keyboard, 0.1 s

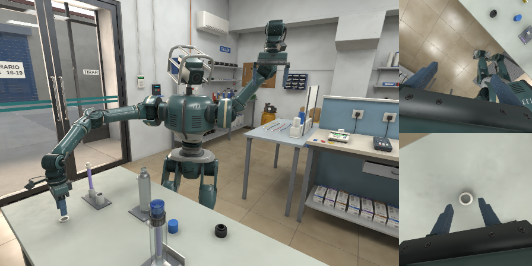R -556 537 735, 0 100 0, -71 0 70, 52. L 292 22 887, 0 100 0, -99 0 17, 110. Base. Camera 593, 1 26 96, 100 -2 0

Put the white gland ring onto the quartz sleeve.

R> f3
